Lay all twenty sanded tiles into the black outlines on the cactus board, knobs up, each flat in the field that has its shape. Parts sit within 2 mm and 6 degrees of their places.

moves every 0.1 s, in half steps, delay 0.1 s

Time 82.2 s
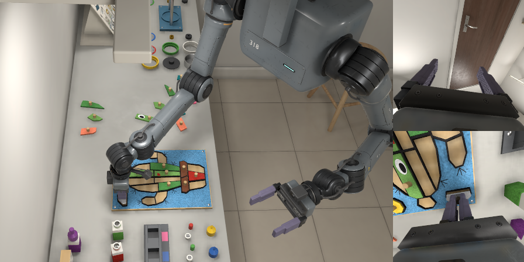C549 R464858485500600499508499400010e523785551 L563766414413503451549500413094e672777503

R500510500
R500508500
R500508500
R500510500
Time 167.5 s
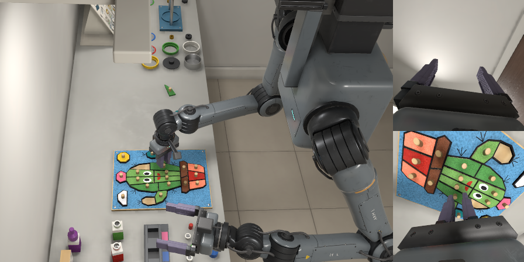C549 R498851523500600500426500433020e587791547 L499766406402503519481500402094e641777404

R504500617501488498500
R504500617500486500500
R503500619502486501500
R503500619502488501500
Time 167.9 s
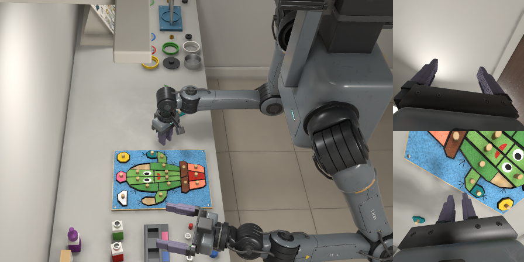C549 R499851546500600499432500426020e589791546 L499766406402503519481500402094e641777404

R503500619500488500500
R504500617500488500500
R504500617502488501500
R503500619502488501500
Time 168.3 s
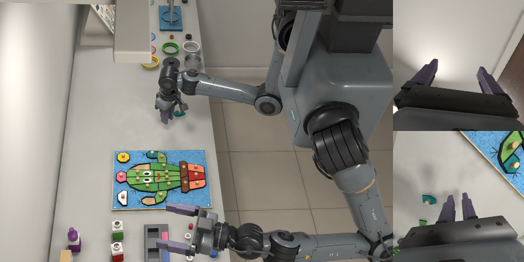C549 R500851572500600499440499420020e586791547 L499766406402503519481500402094e641777404

R503498619501486498500
R501498618501486498500
R501500618502488501500
R504510613502490501500e464486563
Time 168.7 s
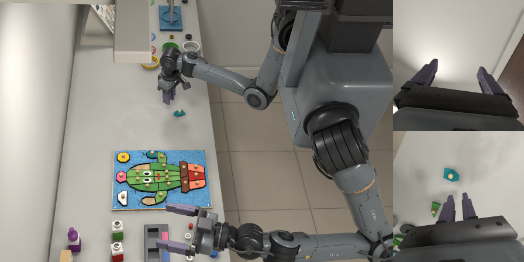C549 R500851602500600500449500414020e576790556 L499766406402503519481500402094e641777404

R505520600500490500500e468484569
R502528575500492500500
R501532548502494501500
R501524522
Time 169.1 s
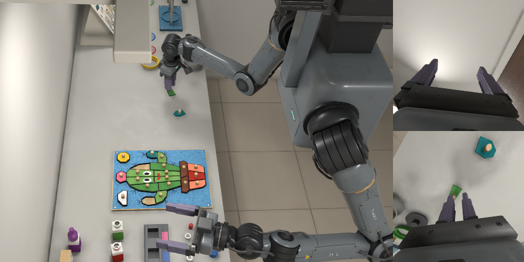C549 R501856621500600500455500411020e570787569 L499766406402503519481500402094e641777404

hold
hold
hold
hold
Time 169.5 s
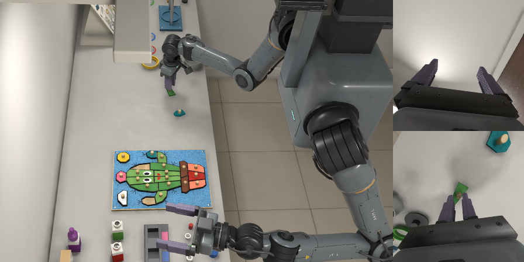C549 R501858623500600500456500410020e571786570 L499766406402503519481500402094e641777404

hold
R501512498
R501524498
R500526500
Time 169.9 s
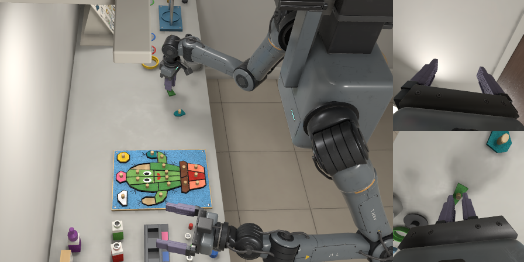C549 R501860623500600500456500410020e571786571 L499766406402503519481500402094e641777404

R500520500
R500510500
hold
hold
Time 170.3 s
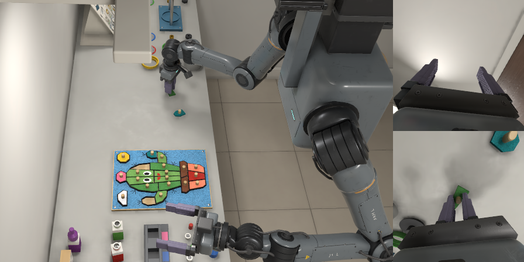C549 R501863623500600500456500410020e571786572 L499766406402503519481500402094e641777404

R500500500500500500479
hold
hold
hold
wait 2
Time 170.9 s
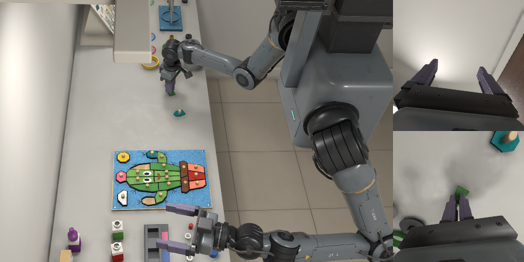C549 R501863623500600500456500410010e571786572 L499766406402503519481500402094e641777404

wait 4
R497500501
hold
hold
hold
R500476500
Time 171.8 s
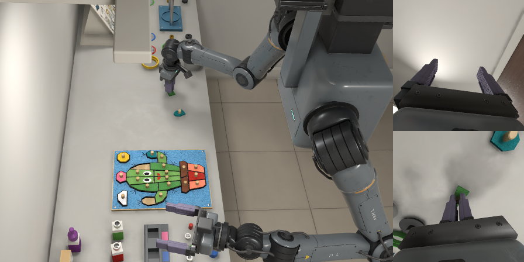C549 R501863623500600500456500410010e571786572 L499766406402503519481500402094e641777404

R499452497
R497448486498496499500
R494456469498490499500
R488468442500480500500
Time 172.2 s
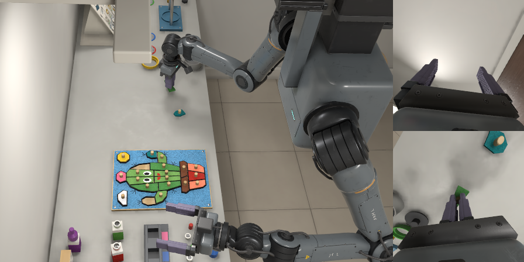C549 R501854621500600500458500409010e570787567 L499766406402503519481500402094e641777404

R483478419500472500500
R479490397501466498500
R475498387500462500500
R475500382498458499500
